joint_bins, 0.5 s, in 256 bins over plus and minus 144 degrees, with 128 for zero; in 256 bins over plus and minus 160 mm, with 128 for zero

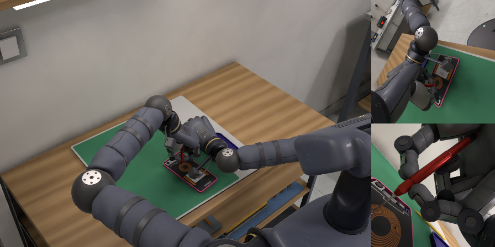R joints 68 15 -91 88 -20 -66 81, 681 36 835, 77 -5 -64, 62 31 72, 0, tips 35 65 102, 21 42 64, 5 40 64, -10 38 59, -22 38 55. L joints 89 35 -90 85 108 -70 -55, 557 108 844, 11 17 -98, 16 97 19, 0, tips 18 -36 107, 19 -57 108, 6 -45 63, -11 -43 56, -22 -42 51. Torso joints 560. Base. Camera -283 470 1796, 69 -31 -66, -39 -92 2

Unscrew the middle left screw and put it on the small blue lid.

128 128 128 128 128 128 128 0 128 128 128 128 128 128 128 128 128 128 128 128 128 128 128 129 130 126 132 124 132 141 0 128 128 128 128 128 128 128 128 128 128 128 128 128 128 128 129 128 128 128
